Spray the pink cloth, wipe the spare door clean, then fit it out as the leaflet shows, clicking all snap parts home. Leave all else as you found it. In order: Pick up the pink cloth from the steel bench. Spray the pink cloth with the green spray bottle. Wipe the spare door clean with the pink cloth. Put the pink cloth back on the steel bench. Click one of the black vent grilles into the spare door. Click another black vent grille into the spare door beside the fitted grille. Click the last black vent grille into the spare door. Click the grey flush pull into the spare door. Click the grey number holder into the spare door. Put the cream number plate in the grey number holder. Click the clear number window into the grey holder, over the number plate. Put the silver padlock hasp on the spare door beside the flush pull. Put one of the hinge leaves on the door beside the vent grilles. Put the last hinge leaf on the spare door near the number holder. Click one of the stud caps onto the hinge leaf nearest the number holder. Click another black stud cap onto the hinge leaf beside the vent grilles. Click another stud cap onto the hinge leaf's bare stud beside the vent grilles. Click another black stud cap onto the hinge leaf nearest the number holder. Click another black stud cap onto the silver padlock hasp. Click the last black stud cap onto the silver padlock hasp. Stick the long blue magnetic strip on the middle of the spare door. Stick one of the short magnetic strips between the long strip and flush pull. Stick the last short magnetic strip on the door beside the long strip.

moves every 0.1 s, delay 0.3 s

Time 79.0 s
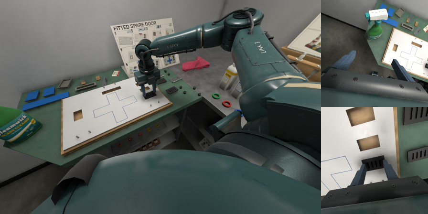C549 R487592357500600500586500552057e558521340 L387529271470588536577500564105e378511188 E469549

R540494520500498500500
R540497520500497500500
R539504519e525505491
R534511517500498499500e518504493
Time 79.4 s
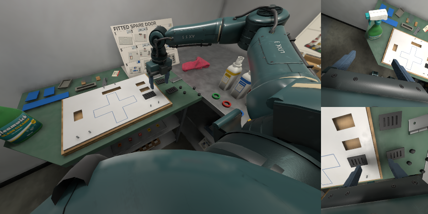C549 R500587364499600500584500554077e568521338 L387529271470588536577500564105e378511187 E469549

R520514511
R507514504
R501509500
hold
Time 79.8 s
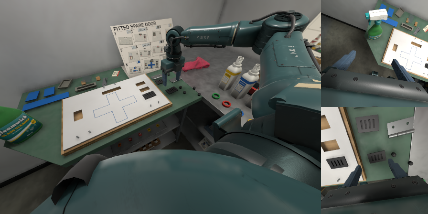C549 R515589372500600500582500557077e579523335 L387529271470588536577500564105e378511188 E469549

hold
hold
hold
R500513500
R500525500
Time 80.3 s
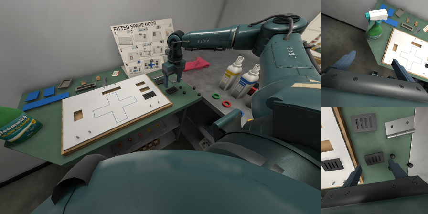C549 R516592373500600500582500557077e580524335 L387529271470588536577500564105e378511188 E469549

R501525500
R500517500
R500511500
R500507500
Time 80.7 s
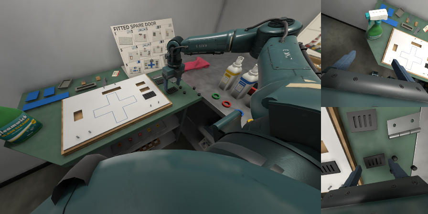C549 R516599373500600500582500557077e579526335 L387529271470588536577500564105e378511187 E469549

R500503501
hold
R500500500
R500500500500500500475
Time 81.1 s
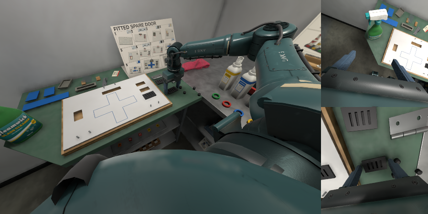C549 R516603373500600500582500557077e578528336 L387529271470588536577500564105e378511187 E469549

hold
hold
hold
hold
hold
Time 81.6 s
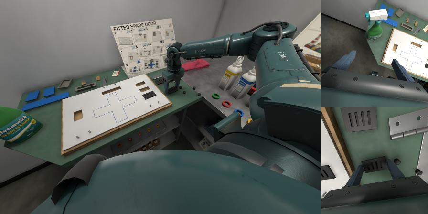C549 R516603373500600500582500557065e578528336 L387529271470588536577500564105e378511188 E469549

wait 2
R500491500
R497481500
R485470501500501500500
R470465501499502500500
R457469502500502500500e465483510
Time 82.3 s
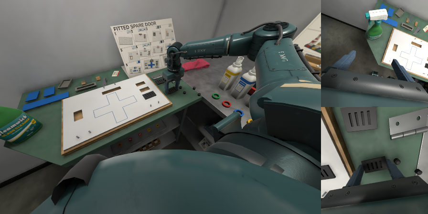C549 R516602373500600500582500557065e578528335 L387529271470588536577500564105e378511187 E469549

R449478502500502500500
R445485503500502500500
R444491503500502500500
R445500503
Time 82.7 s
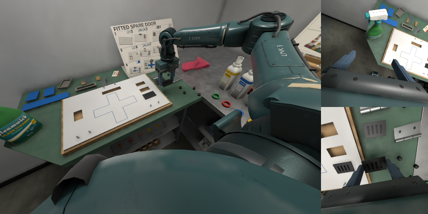C549 R502588373500600500584500555065e565521339 L387529271470588536577501564105e378511188 E469549

R451508503501501501500
R469513502
R489513501
R500508500500501500500
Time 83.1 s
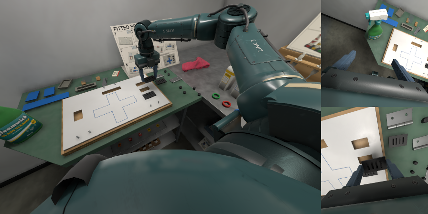C549 R479585374500600499585500553065e543522341 L387529271470588536577501564105e378511188 E469549

hold
R501500500500500500500
hold
hold
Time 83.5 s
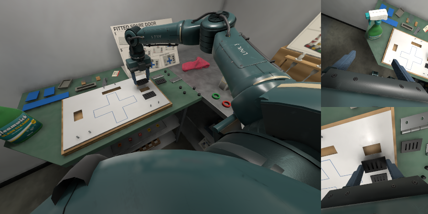C549 R473590374500600500585500552065e540524341 L387529271470588536577501564105e378511187 E469549

hold
R503502494
R507505489500500499500
R508509488e508496500
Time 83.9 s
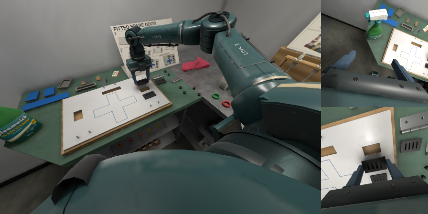C549 R473590374500600500585500552065e540524341 L387529271470588536577500564105e378511187 E469549

R506512490500500499500e506499500
R503512494
R501510498
R500508500
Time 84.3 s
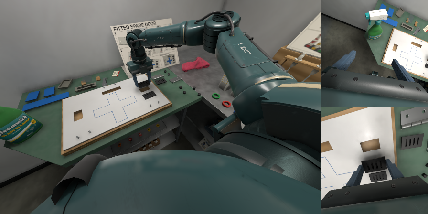C549 R476592371500600500585500552065e543523341 L387529271470588536577500564105e378511187 E469549

R500507500
R500507500
R500506500
R500504500
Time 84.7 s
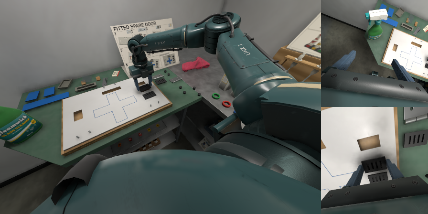C549 R476596369501600500586499552065e544525342 L387529271470588536577500564105e378511187 E469549

hold
hold
R500502500500500499510
R500502500500500499509
